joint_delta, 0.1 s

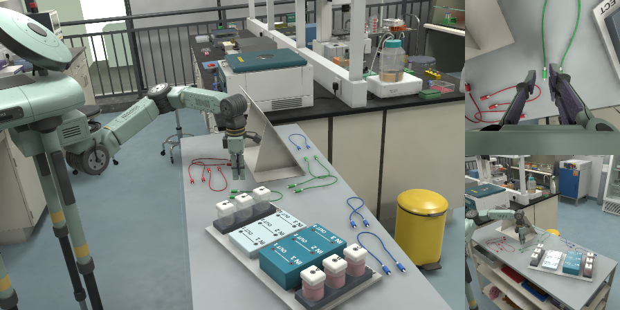R joints -15 108 86 97 72 92 -39, 645 -298 78, 0 0 -100, -69 -73 0, 24. Torso joints 618. Base. Camera -135 -1398 750, 52 75 -41, 80 -59 -8

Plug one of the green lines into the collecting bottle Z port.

R497490510517511487490500
